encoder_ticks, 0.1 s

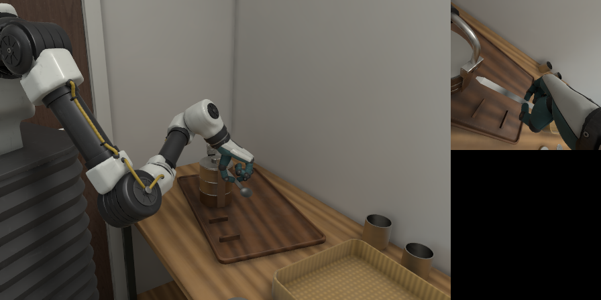R joints -4 35 115 3 -93 54, 374 -447 966, -12 -5 -99, 67 -74 -5, 0, tips 17 34 107, 19 55 108, 6 44 67, -10 42 59, -21 41 53. Torso joints 454. Base. Camera -469 -818 1434, 84 41 -37, 45 -89 2
2002,2444,3353,2082,985,2665,0,17,34,107,19,55,108,6,44,67,-10,42,59,-21,41,53,454,0,0,2048

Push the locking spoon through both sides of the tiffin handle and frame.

2055,2408,3317,2061,923,2634,0,18,38,104,20,52,107,6,44,67,-10,41,59,-21,41,53,454,0,0,2048
